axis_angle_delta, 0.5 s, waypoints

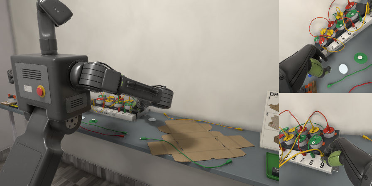R 582 -34 865, -1 73 -69, 100 0 -1, 0, tips 16 40 125, 17 60 127, 7 45 63, -10 43 56, -22 42 51. L 410 265 970, 0 9 -100, -100 -1 -1, 9, tips 15 -30 124, 15 -64 125, 6 -44 74, -10 -40 66, -21 -39 60. Base. Camera -524 -746 1339, 83 49 -26, 51 -86 0

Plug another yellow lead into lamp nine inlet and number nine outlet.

right position: 0.0 0.1 -0.6; thumb: 0.3 2.0 -0.8; index: 0.2 -2.1 -0.8; middle: 0.0 0.0 0.0; ring: 0.0 0.0 0.0; little: 0.0 0.0 0.0
left position: 0.0 0.0 0.0; gripper: 0.9; thumb: 0.0 0.0 0.0; index: 0.0 0.0 0.0; middle: 0.0 0.0 0.0; little: 0.0 0.0 0.0
base: 0.0 0.0 0.0
